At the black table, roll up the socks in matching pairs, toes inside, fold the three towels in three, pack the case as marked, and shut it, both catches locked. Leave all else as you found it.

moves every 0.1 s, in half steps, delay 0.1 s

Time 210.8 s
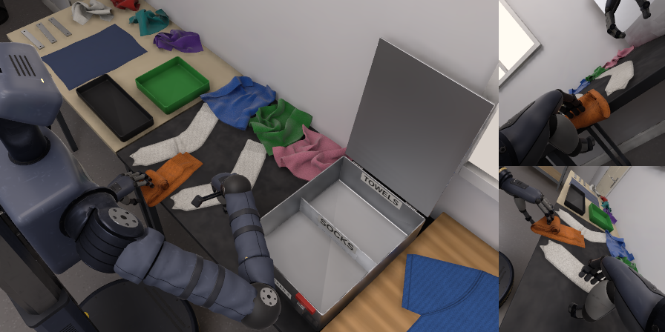C552 R475788442500600500463500593053t515513624i521581625m504581625r488581622l473582609e500736342 L409813467547578542442563449050t515486624i521421625m504420625r488420622l472418609e314760483

L498512499520500478500
L500512500519500479500m500502500
L500508500512500486500
L500504500
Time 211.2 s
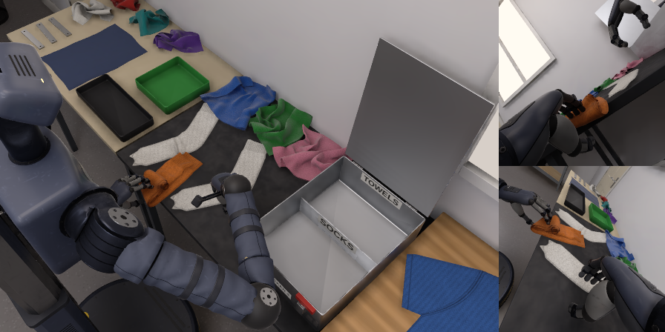C552 R475788442500600500463500593053t515513624i521581625m504581625r488581622l473582609e500736342 L409814467558562552453578459050t515486624i521420626m504421625r488420622l472418609e317764479

Li500501499
hold
L502502501t500496500i500505499m500505500r500504500l500505500
L503498502501500498500t500488500i500512500m500512500r500512500l500513500
L505496506502500497500t500488500i500512500r500512500l500512500
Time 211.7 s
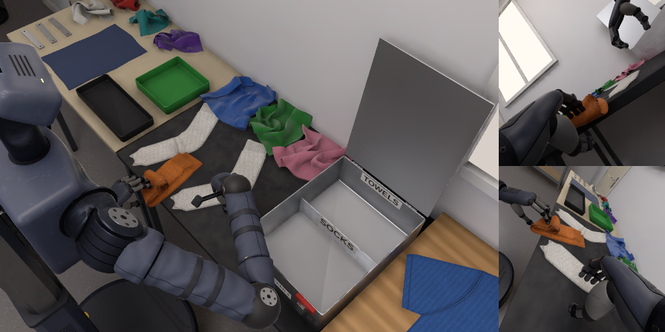C552 R475788442500600500463500593053t515513624i521581625m504581625r488581622l473582609e500736342 L410814467559561553454579460046t515484624i521422625m504422625r488422622l472422609e317764478

L504498505t500497500i500505500m500505500r500506500l500503500
L503500502501500498500t501493499i499505499m500503499r500505500l500502500
L503500502501500498500t500499500i500505500m500504500l500502500
L504498505502500497500t500497500m500505500
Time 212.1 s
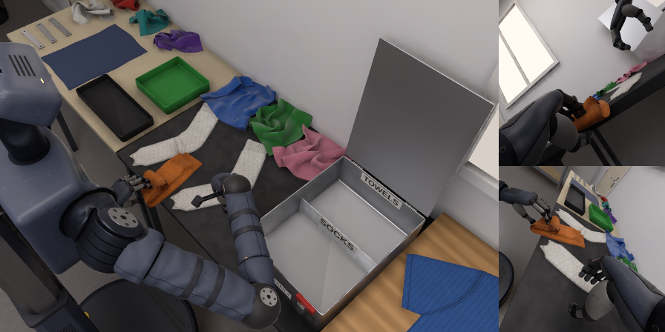C552 R475788442500600500463500593053t515513624i521581625m504581625r488581622l473582609e500736342 L411813468560559554456581461029t515473624i521429625m504429625r488431622l472430609e318764478

L504498505i500505500m500505500r500503499
L505498503502500497500t500491498i499506498m500503499r500505499l501503500
L505498503t501485496i499509497m500504498r500505500l501504500
L502498504501498498500
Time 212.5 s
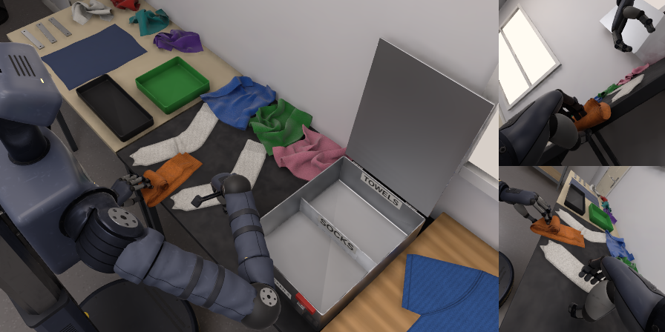C552 R475788442500600500463500593053t515513624i521581625m504581625r488581622l473582609e500736342 L411812469562556555458583463019t515468623i521435625m504433625r488435622l472434609e318765478

L502498504t501494498i500505499l500502500
L502500501t500499500r500502500
Lm500501500
Lt500501501i500503500l500501500
Lt500502501i500502500m500501501r500502499
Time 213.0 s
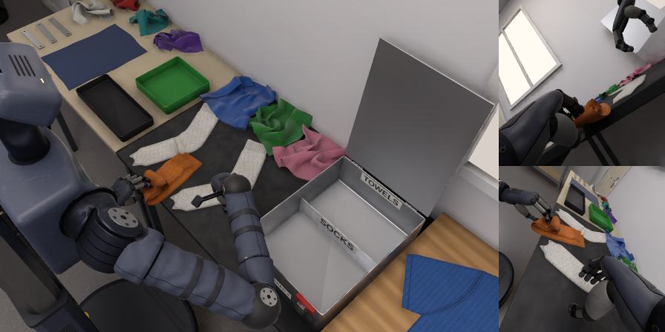C552 R475788442500600500463500593053t515513624i521581625m504581625r488581622l473582609e500736342 L412812469562556556458583463012t516462622i521436625m504435624r488438622l473436609e318765478

Lt500502501l500501500
Lt500502501r500503500l500502500
Lt500502501i500501500
L499498502493500507500t500502500
L500494503483500517500t500501500e491484520
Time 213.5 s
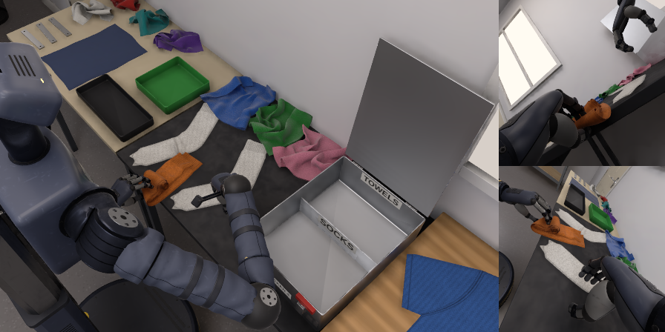C552 R475788442500600500463500593053t515513624i521581625m504581625r488581622l473582609e500736342 L412812469561556555458583463016t515467624i521436625m504435625r488439622l472439609e318765478

L502494501477500526500
L502494501476500527500t500501500r500502499
L499492502476500527500
L499492502477500526500
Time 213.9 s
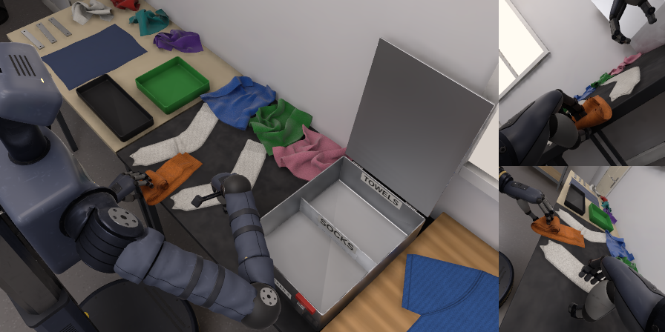C552 R475788442500600500463500593053t515513624i521581625m504581625r488581622l473582609e500736342 L411811469550574545445567450018t515469624i521436625m504435625r487440622l473439609e316761482

L500496500485502519500i500501500
hold
hold
hold
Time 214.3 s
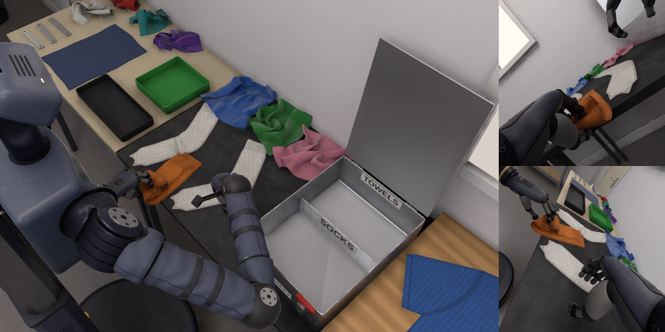C552 R475788442500600500463500593053t515513624i521581625m504581625r488581622l473582609e500736342 L411810469542583537438556445019t515469624i521436625m504435625r487440622l473439609e315759485

hold
L502498504493498507500t500497500i500502500m500501500
L505494506487498515500t501488497i500507498m500504499
L505494506486500517500t502478493i500513496m500506498
L507494505484500516500t503473488i499516494m500508497r500502500l500501500
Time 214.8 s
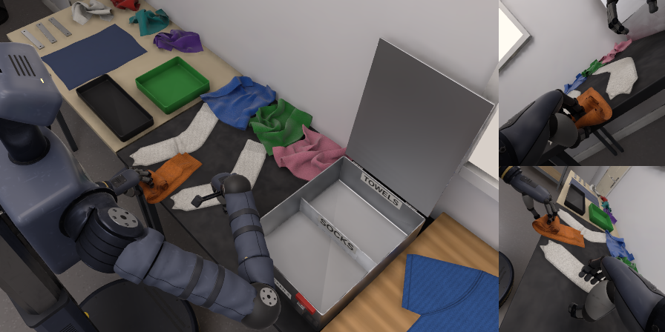C552 R475788442500600500463500593053t515513624i521581625m504581625r488581622l473582609e500736342 L412809469536588533435548442010t516463623i521438625m504437625r488441622l473439609e315758486

L507494505483500517500
L505496506485500519500m500507498l500502500e515494520
L504498505485500519500i500516495r500501500
L503498502486500517500t503480491m500507498r500502500
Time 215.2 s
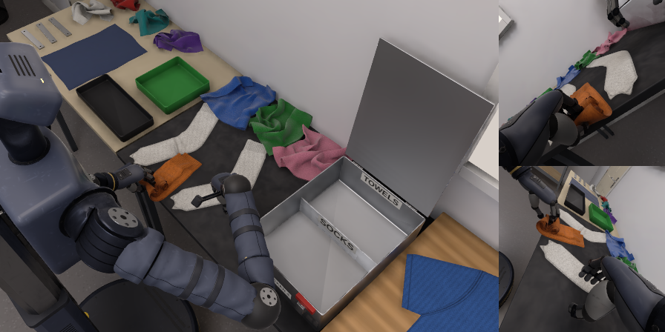C552 R475788442500600500463500593053t515513624i521581625m504581625r488581622l473582609e500736342 L412808470525594522430533437004t516458621i521439625m504439624r487442622l472441609e317757489

L502498501490500510500t503479490i499517494l500501500
Lt502478490m500508498r500502500l500502500
L498502499499500502500t502477489i499517494r500502500
Lt503477489
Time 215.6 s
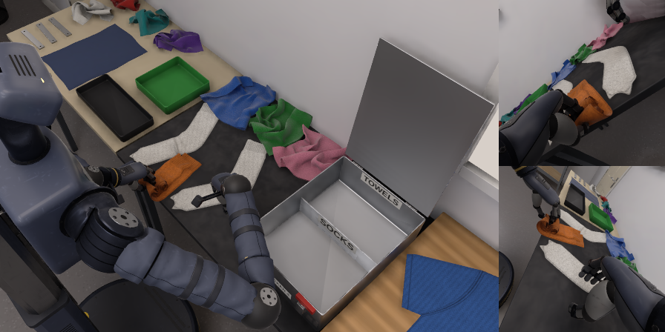C552 R475788442500600500463500593053t515513624i521581625m504581625r488581622l473582609e500736342 L412808470519597516428525436004t516459622i521440625m504441625r487444622l472442609e318757491

Lt503476489m501508497l500501500
Li499518494r500502499
Ll500501500
Lt502475488i498518493m500508497r500502500l500501500
Li497518493m500509497r500502500l500502500
L500502500
L502494504494498505500t503474488r500502499
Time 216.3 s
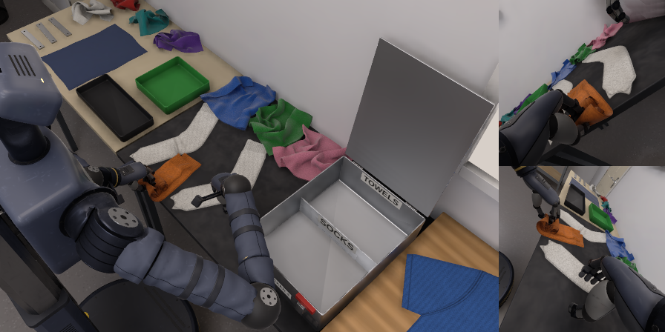C552 R475788442500600500463500593053t515513624i521581625m504581625r488581622l473582609e500736342 L412808470518597516428524436003t516459623i521440626m504442625r487445622l472445609e318757491

L506484509489498512500
L508480510487498515500i500519492
L509478508487498515500t503474487r501502500
L509476508487498515500m501509496
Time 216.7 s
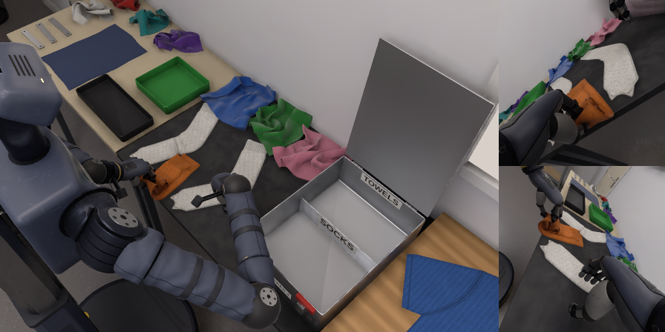C552 R475788442500600500463500593053t515513624i521581625m504581625r488581622l473582609e500736342 L413805471511599510427515434003t516459623i520440626m504442625r487446622l472446609e321756493

L509474508487498515500
L509476508485496514500
L509478508485496514500
L512482514484498516500t503473487i499519493
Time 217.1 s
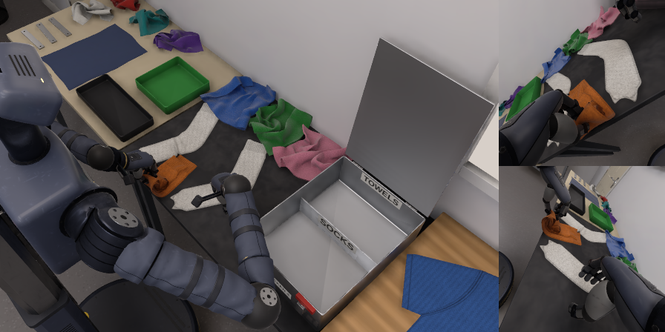C552 R475788442500600500463500593053t515513624i521581625m504581625r488581622l473582609e500736342 L414800472500600500427500431003t516459623i521441626m504442625r488447622l472446609e326756496

L517488517482498519500e542494524
L521494519481498521500
L522494520480498522500l500501500
L521494519480498522500i500519492
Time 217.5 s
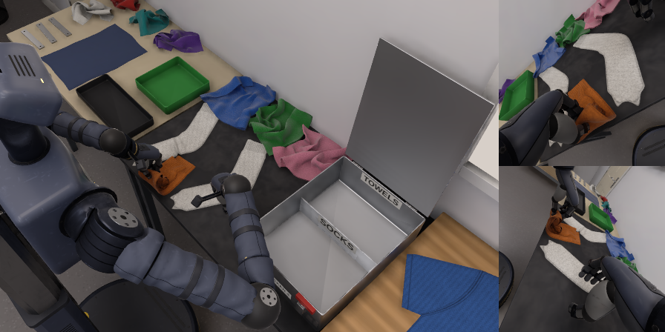C552 R475788442500600500463500593053t515513624i521581625m504581625r488581622l473582609e500736342 L417797475487598487430482431003t516460623i520441626m504442625r488447622l472446609e334755501

L520492521480498522500
L520494521480498522500
L521496519479498520500t502472486
L522502520479498520500
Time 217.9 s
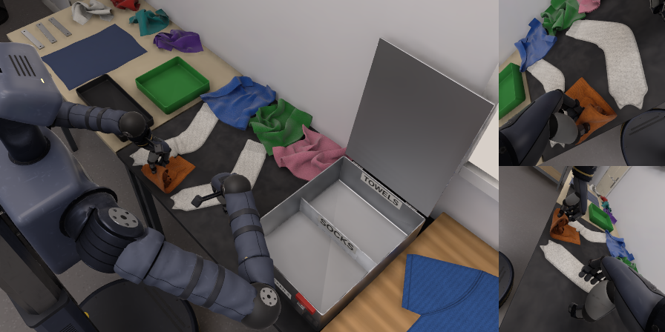C552 R475788442500600500463500593053t515513624i521581625m504581625r488581622l473582609e500736342 L421796479472592472435460435003t517460624i523442626m504443625r488447622l472447609e343755503

L521508522478498521500
L520512521478498521500
L520512521478498521500
L521512522478498521500
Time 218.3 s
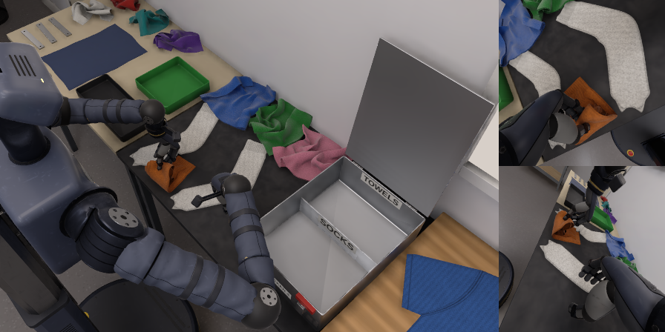C552 R475788442500600500463500593053t515513624i521581625m504581625r488581622l473582609e500736342 L425797483459581457444441442003t517460624i523442626m504443625r488447622l472447609e352755504

L520514521480498522500e549488507
L514514515483500517500e538482512
L510514510488500511500e526486508
L505516506492500509500e519494501
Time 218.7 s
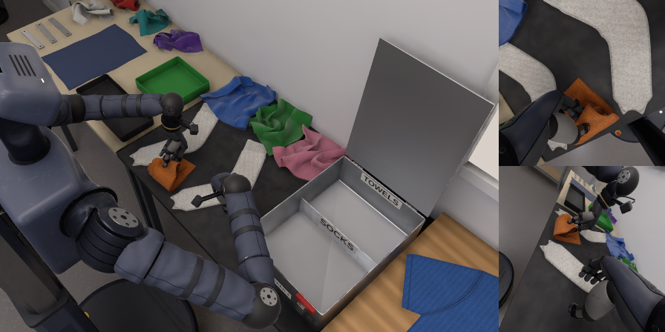C552 R475788442500600500463500593053t515513624i521581625m504581625r488581622l473582609e500736342 L428799486448566445454425452003t517460624i523442626m504443625r488447622l472447609e361753505

L505516506493500507500
L507516505492500509500
L507516505492500509500
L503510502
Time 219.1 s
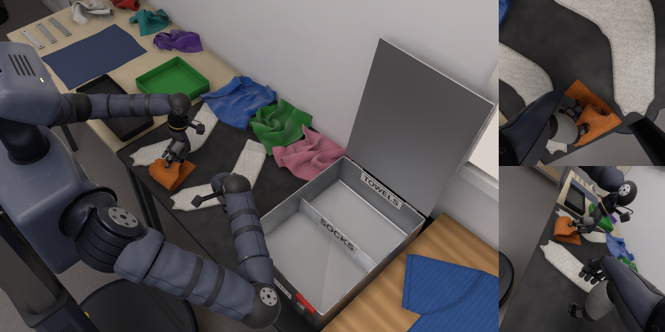C552 R475788442500600500463500593053t515513624i521581625m504581625r488581622l473582609e500736342 L429802487445559441459419457003t517460624i523442625m504443625r488447622l472447609e365752505

L500504503
hold
hold
L502504501
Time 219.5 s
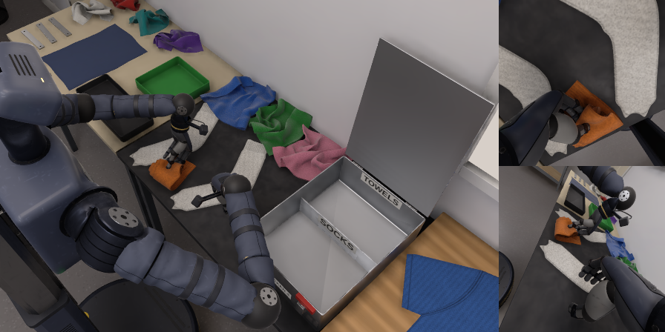C552 R475788442500600500463500593053t515513624i521581625m504581625r488581622l473582609e500736342 L430804488443556440461417459003t517460624i523442625m504443625r488447622l472447609e367753505

L503508502t501482492i497509496m500502498r499495501l499494501
L503506502511500491500t499506499i498492500m500488500r499482501l498484502
L503498502522500479500t499524501i498484500m500480500r500479500l500475501
L499494502525500474500t499529501i499478500m500483500r501478499l501480500
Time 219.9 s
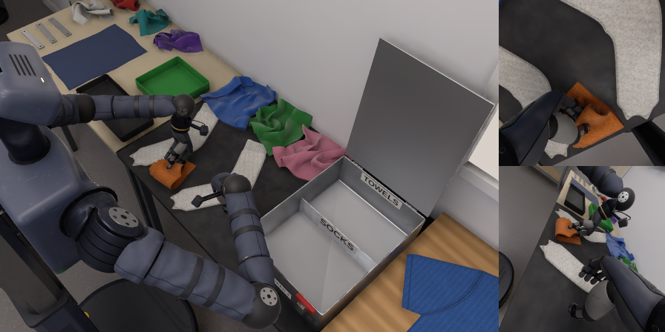C552 R475788442500600500463500593053t515513624i521581625m504581625r488581622l473582609e500736342 L431805488445560442459420457006t516461623i522440625m504439625r487440623l471439610e366753505

L499494502525500474500t500523501m500483500r501487499l501489499
L502496501528498473500t500509500i500491500m500486500r500493499l501493498
L502498501528498473500t500501500m500490500l501496499
L502500501527500475500i501498500
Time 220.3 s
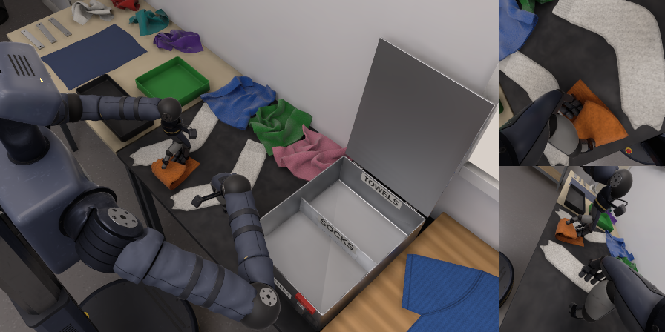C552 R475788442500600500463500593053t515513624i521581625m504581625r488581622l473582609e500736342 L431804489458579456446439442056t515489624i521419625m504417625r488419622l472419610e357753506

L502500501525500474500m500498500
L502502501524500476500i500501500m500501500
L500502500523500477500t500495500m500500501r500502500l500502500
L502502501517500483500t500491499i500504499m500502500
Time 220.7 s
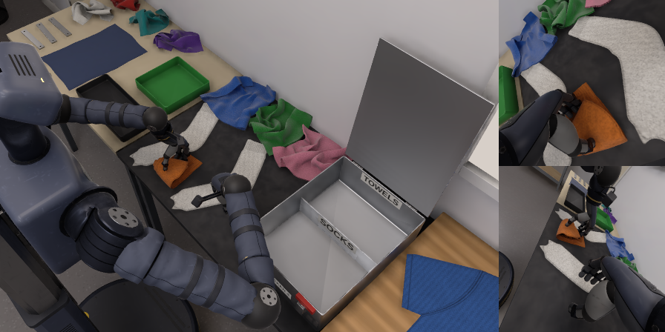C552 R475788442500600500463500593053t515513624i521581625m504581625r488581622l473582609e500736342 L432805490475593473437463432058t515488624i521418625m504413625r487418622l472416609e350754505

L503500502512500489500t501487499i500506500m500503500r500502500l500502500
L502502504510500492500i500505500m500504500r500502500l500502500
L503502502508500491500t500496500m500504500r500504500l500504500
L500502503507500493500i500502500m500504500r500505500l500505500
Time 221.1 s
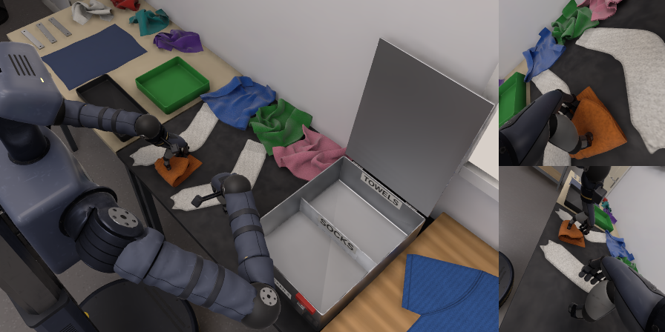C552 R475788442500600500463500593053t515513624i521581625m504581625r488581622l473582609e500736342 L433805491484597483433477429042t516477624i521424625m504416625r488421622l472419609e346754504

L500502503507500493500t500501500r500505500
L502502501506500495500l500503500
L501502498503500495500t500501500m500501500r500502500
L501502498503500495500
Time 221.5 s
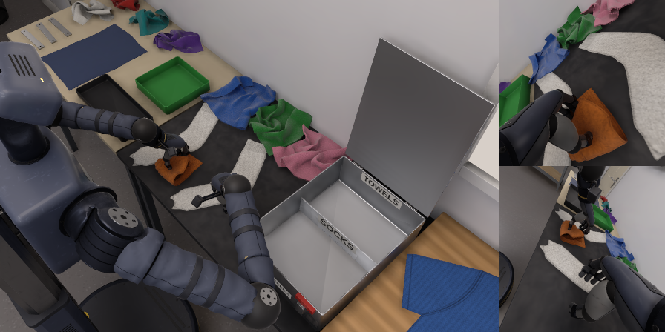C552 R475788442500600500463500593053t515513624i521581625m504581625r488581622l473582609e500736342 L433805492489599489433484428040t515477624i521425625m504420625r488426622l472424609e344755504

L498502499t500501500
hold
L500502500501500498500
L500502500
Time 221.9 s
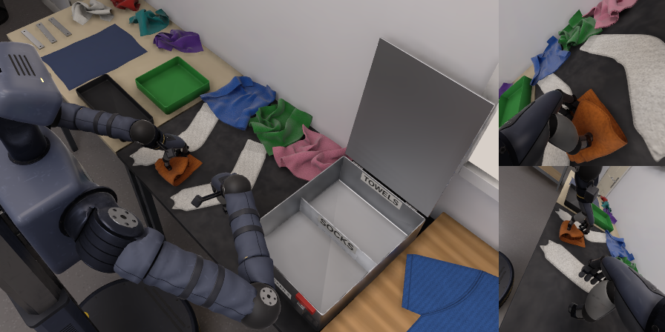C552 R475788442500600500463500593053t515513624i521581625m504581625r488581622l473582609e500736342 L434805492491599490432487428041t515479624i521425625m504420625r488427622l472425609e343755503

hold
hold
L497486498504502498500t500500501i500499500e497492508
L495470494507502493500t500502501r500499500l500499500e490490510
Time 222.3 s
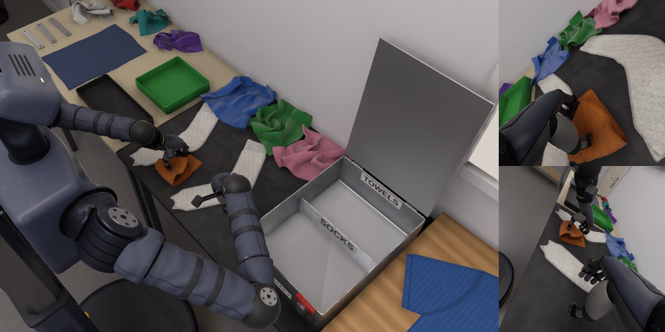C552 R475788442500600500463500593053t515513624i521581625m504581625r488581622l473582609e500736342 L434806492492599490432487428041t515479624i521425625m504420625r488427622l472425609e343755503

L491464492508504491500t500505500i500497500r500495500l500495500
L492464490508504491500t500506500i500496500r500493500l500493500
L493462493508502491500
L491466492507502493500
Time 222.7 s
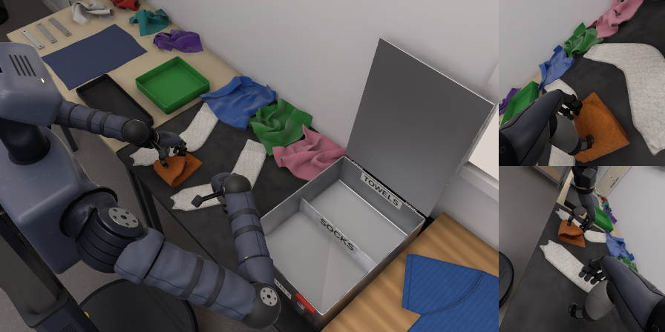C552 R475788442500600500463500593053t515513624i521581625m504581625r488581622l473582609e500736342 L432799490497600497430495429047t515483624i521423625m504420625r488423622l472420609e341753505

L486478485504504498500
L482492477499504502500
L478498475498504503500
L477498477498504503500
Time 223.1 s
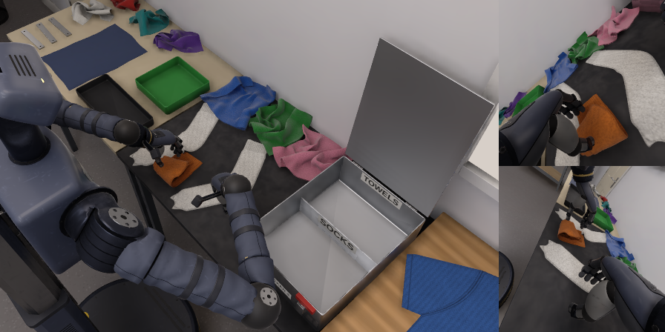C552 R475788442500600500463500593053t515513624i521581625m504581625r488581622l473582609e500736342 L430794487499600499428499430050t514485624i521421625m504420625r488420622l472418609e338753505

L477498477
L477498477498504503500
L477498474496504502500
L479498478496504502500
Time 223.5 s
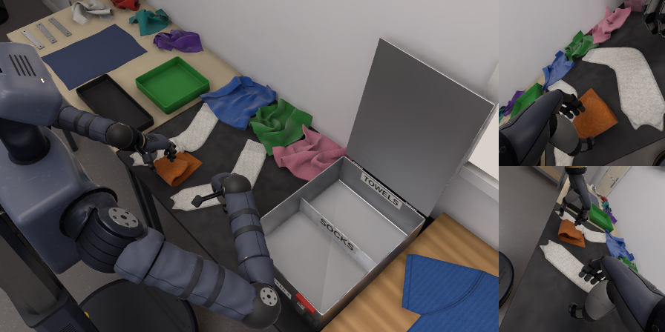C552 R475788442500600500463500593053t515513624i521581625m504581625r488581622l473582609e500736342 L425793482497600498426497432050t514485624i521421625m504420625r488420622l472418609e336753504

L486498485
hold
hold
hold
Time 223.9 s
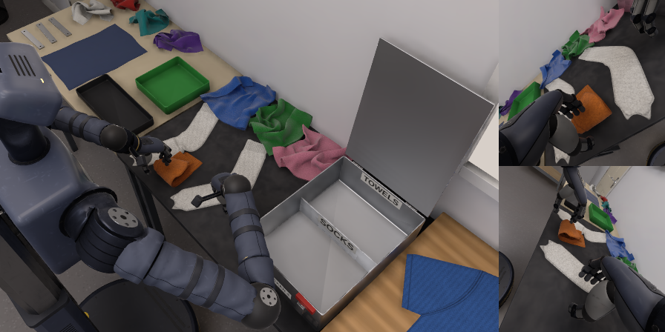C552 R475788442500600500463500593053t515513624i521581625m504581625r488581622l473582609e500736342 L422793479497600496425495434050t514485624i521421625m504420625r488420622l472418609e334752503

L504510505506500495500t501502500i500498500m500498500r500498500l500498500
L508520510511500488500e490498498
L509524511512500486500t500502500m500499500
L509524511512500486500t500501500
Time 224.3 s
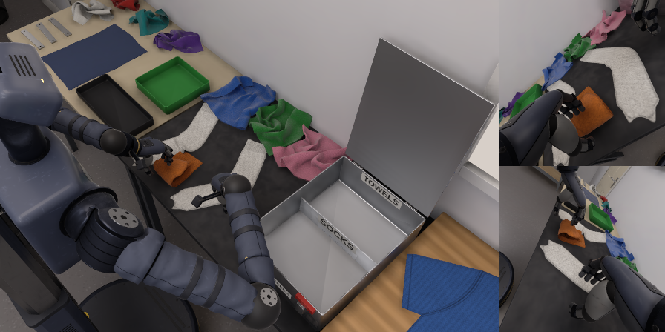C552 R475788442500600500463500593053t515513624i521581625m504581625r488581622l473582609e500736342 L423796481502600502425502434053t515487624i521419625m504419625r488419622l472416609e333753503

L510524510512500486500
L508524510512500486500
L505522506507500490500
L500524503
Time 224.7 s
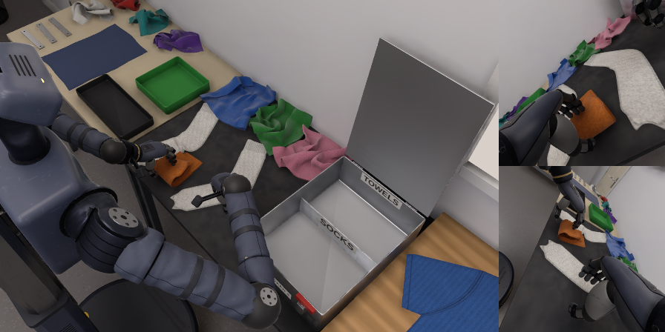C552 R475788442500600500463500593053t515513624i521581625m504581625r488581622l473582609e500736342 L425801483511599510426515434053t515487624i521419625m504419625r488418622l472416609e330754501

L500524500
L500524500
L501522498
L500522500
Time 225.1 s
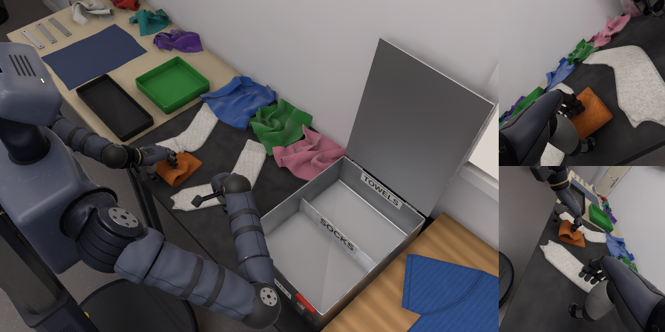C552 R475788442500600500463500593053t515513624i521581625m504581625r488581622l473582609e500736342 L426806483512599510426516434054t515487624i521419625m504419625r488418622l472416609e329755499

L498514499
L498506499
hold
hold
L502504501500500500500t500495500i500505500m500505500r500505500l501504500
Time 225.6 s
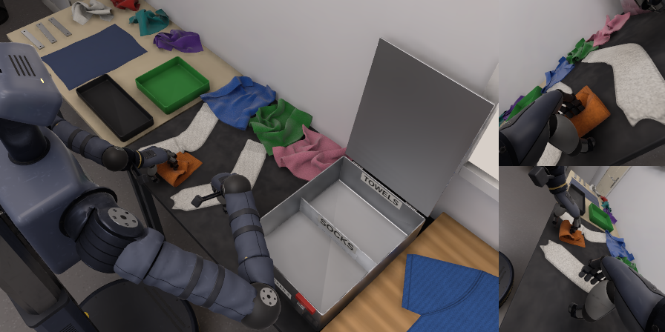C552 R475788442500600500463500593053t515513624i521581625m504581625r488581622l473582609e500736342 L426808483512599511426516434054t515487624i521418625m504419625r488418622l472416609e329755499

L502504504
L502504504501500498500t500495500i500505500m500505500r500505500l500504500
L502504504504500498500t500496500i500505500m500505500r500505500l500504500
L503504502t500496500i500505500r500505500l500504500
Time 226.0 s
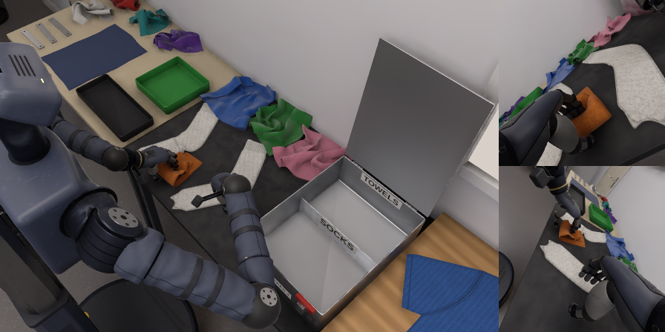C552 R475788442500600500463500593053t515513624i521581625m504581625r488581622l473582609e500736342 L426808484514598512426518435044t515482624i521423625m504423625r488424622l472421609e329756499

L503504502501500498500t500496500i500505500m500504500r500505500l500504500
L502504504502500497500t500496500i500505500m500504501r500505500l500504500
L502504504503500495500t500496500i500505500m500504501r500505500l500504500
L503504502503500495500t500496500i500505500m500504500r500505500l500504500
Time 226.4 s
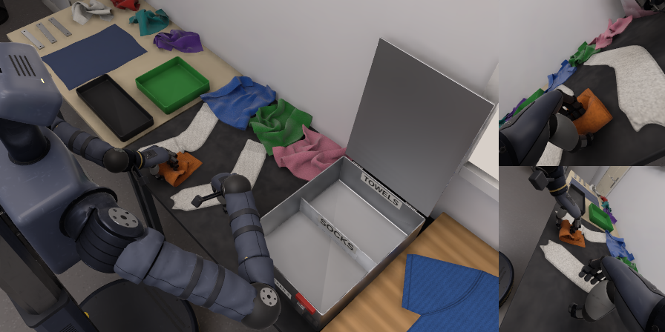C552 R475788442500600500463500593053t515513624i521581625m504581625r488581622l473582609e500736342 L427808485516598514427522435034t515478625i521428625m504429625r488430622l472426609e329756498

L503504502503500495500t500495500i500505500m500505500r500505500l500505500
L502504504506500495500t500495500i500505500m500505500r500505500l500505500
L502504504507500493500t500494500i500505500r500506500l500505500
L502504504507500493500t499494500i500506500m500505500r500506500l500506500
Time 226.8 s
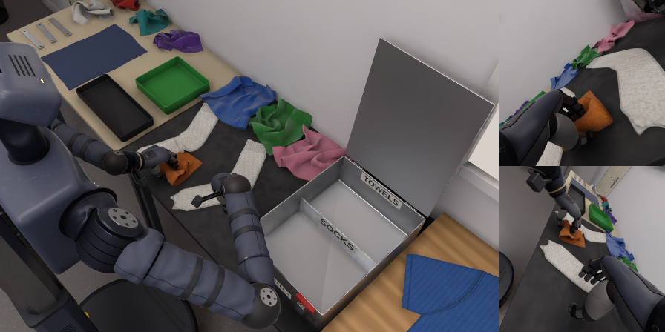C552 R475788442500600500463500593053t515513624i521581625m504581625r488581622l473582609e500736342 L428808486521596519428528437025t516474625i521433626m504434625r487436622l472432609e328757497

L502506504507500490500t499494499i500506499m500505500r500506500l500506500e498502496
L503506502509500487500t500493499i500507499m500505500r500506499l500506500
L502506504512500486500t500498499i500507499m500505500r500507499l500506500
L502504504510498490500i500506500m500505500r500506499l500506500
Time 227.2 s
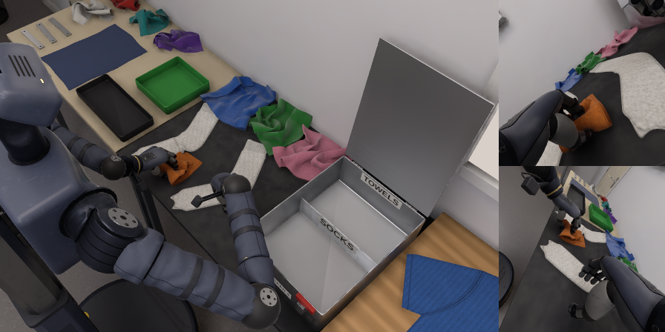C552 R475788442500600500463500593053t515513624i521581625m504581625r488581622l473582609e500736342 L429808486528593525431538439018t515471625i521437626m504438625r487442622l472440609e327757496

Li500507500m500506500r500506500l501506500
L502504504501500498500t500498500i500508500m500506500r500506500l501506500
L500506503i500509499m500507499r501506500l500506500
Li500510498m500507499r501506499
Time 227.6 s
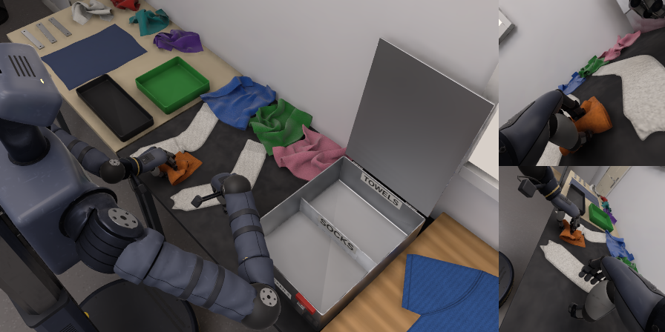C552 R475788442500600500463500593053t515513624i521581625m504581625r488581622l473582609e500736342 L430807487532591528432542440017t515474625i521442627m504443626r487448623l472448610e326758495

Li499505498m500507499
Lt500487497i499509497m501504498
Lt502475493i498515495m501507496
Lt503465487i498521491m501510494
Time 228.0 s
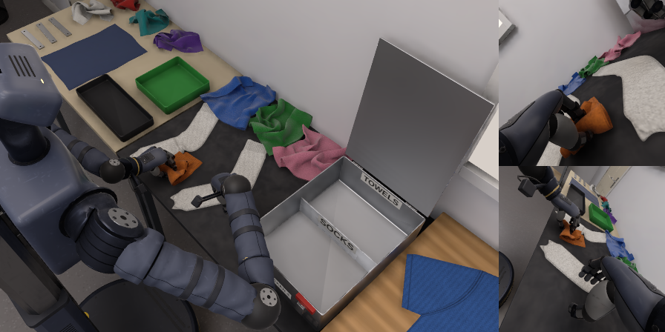C552 R475788442500600500463500593053t515513624i521581625m504581625r488581622l473582609e500736342 L430807487532590528432543440014t515474625i521444627m504445626r487451623l472451610e326758495

Lt504464486i498522491
Lm501511495
Li497522490
Lt503466486i497523490m501512495r501506497
Lt503465486
